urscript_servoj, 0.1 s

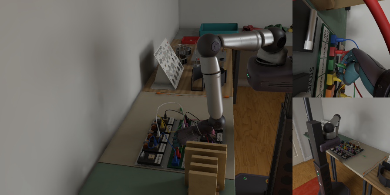R joints -38 84 9 99 32 -68 -61, 471 262 46, 61 -38 -70, 62 78 11, 2, tips 16 34 106, 18 57 109, 6 45 63, -10 43 57, -21 42 51. Torso joints 863. Base. Camera 278 1360 885, 25 -85 -46, -97 -25 -6
servoj([-0.6669, 1.4671, 0.1599, 1.7362, 0.5524, -1.1904, -1.0715])
rq_move(249)
set_thumb([0.016, 0.034, 0.106])
set_index([0.018, 0.057, 0.109])
set_middle([0.006, 0.045, 0.063])
set_ring([-0.010, 0.043, 0.057])
set_little([-0.021, 0.042, 0.051])
set_torso([0.863])
set_base([0.000, 0.000, 0.0000])

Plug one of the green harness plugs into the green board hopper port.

servoj([-0.6806, 1.4715, 0.1657, 1.7360, 0.5644, -1.1966, -1.0820])
rq_move(254)
set_thumb([0.018, 0.042, 0.102])
set_index([0.020, 0.047, 0.104])
set_ring([-0.010, 0.043, 0.056])
set_base([0.000, 0.000, 0.0003])
